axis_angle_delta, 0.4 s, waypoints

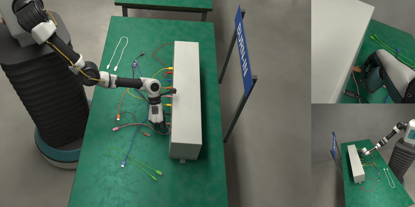R 413 -616 39, 28 -20 -94, -59 -81 0, 0, tips 15 37 106, 19 51 108, 6 44 68, -10 42 60, -21 40 55. Base. Camera -26 -1264 1344, 29 50 -82, 88 -47 3

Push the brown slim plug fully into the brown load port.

position: 0.3 -0.1 0.2; rotation: -0.71 -0.70 -0.08 0.5; thumb: 0.5 1.9 -1.1; index: 0.4 -1.7 -1.3; middle: 0.0 0.1 -0.1; ring: 0.0 0.0 -0.1; little: 0.0 0.0 -0.1
base: 0.0 0.0 0.0
